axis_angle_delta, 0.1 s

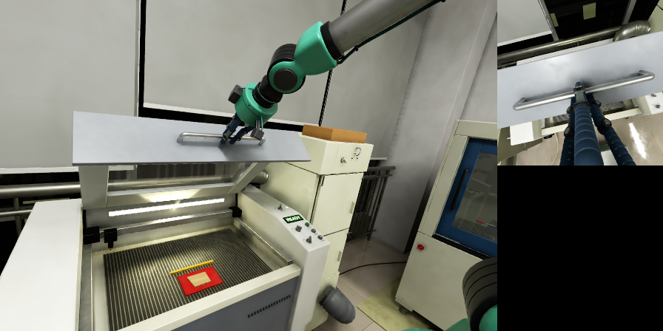R 687 130 620, 76 1 -64, 33 -87 38, 23. Camera 61 487 710, 79 -57 -23, -55 -82 13

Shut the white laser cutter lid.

position: -3.2 -0.1 -5.1; rotation: -0.18 0.98 -0.04 1.0; gripper: 1.3
